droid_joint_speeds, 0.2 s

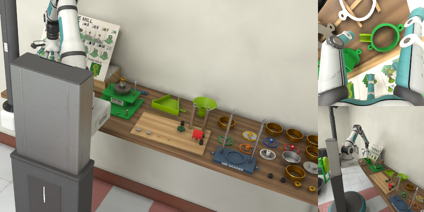R joints -41 36 94 0 50 41, 493 377 128, 0 0 -100, 100 0 0, 130, tips 0 -73 148, 109 -35 133, 43 59 148, -43 60 148, -108 -35 133. Torso joints 703. Base. Camera -1106 -655 1119, 82 22 -53, 34 -93 13

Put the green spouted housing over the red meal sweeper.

[-0.24, 0.39, -0.39, 0.00, 0.00, 0.27, 0.11, 0.000, -0.033, -0.004, 0.006, -0.001, -0.007, 0.021, 0.025, -0.005, -0.021, 0.022, -0.005, -0.002, 0.002, -0.005, 0.000, 0.000, 0.000, 0.00]
